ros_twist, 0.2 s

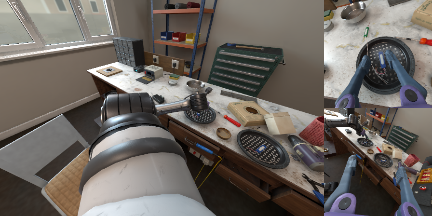R 398 -69 241, 32 91 -25, 95 -32 6, 100. L 438 506 86, 54 56 -62, 72 -70 0, 40. Camera 65 81 495, 22 73 -64, 96 -29 0

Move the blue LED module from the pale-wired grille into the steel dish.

right_twist: {linear: {x: 0.000, y: 0.000, z: 0.000}, angular: {x: 0.00, y: 0.00, z: 0.00}}
right_gripper: {position: 0.100}
left_twist: {linear: {x: 0.012, y: 0.007, z: -0.021}, angular: {x: 0.00, y: 0.00, z: 0.00}}
left_gripper: {position: 0.040}
